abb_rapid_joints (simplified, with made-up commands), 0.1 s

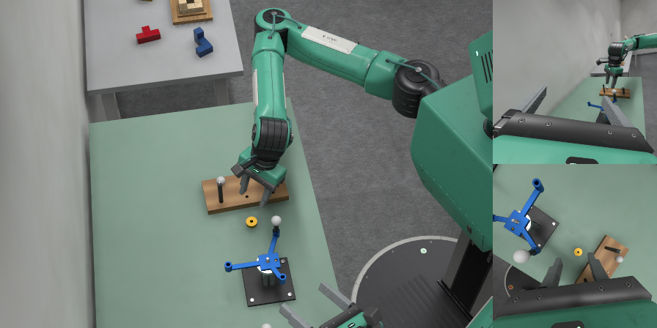R joints 86 65 -81 127 -101 87 37, 505 -289 941, 25 2 -97, 40 -91 9, 50. L joints 43 8 0 108 84 -85 126, 604 93 1138, 24 -97 -7, -88 -18 -43, 110. Torso joints 559. Camera 1011 638 2488, -28 -53 -80, -87 50 -3
T_ROB_R: MoveAbsJ [85.9,65.4,-80.8,126.9,-100.6,87.2,36.7], v10, fine, tool0;
T_ROB_R: g_MoveTo 50.4;
T_ROB_L: MoveAbsJ [42.8,8.1,0.4,108.1,83.9,-84.9,126.4], v10, fine, tool0;
T_ROB_L: g_MoveTo 110.0;
Set_torso [558.5];

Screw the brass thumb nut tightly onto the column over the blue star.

T_ROB_R: MoveAbsJ [83.4,65.4,-82.5,124.0,-99.6,87.0,26.9], v200, fine, tool0;
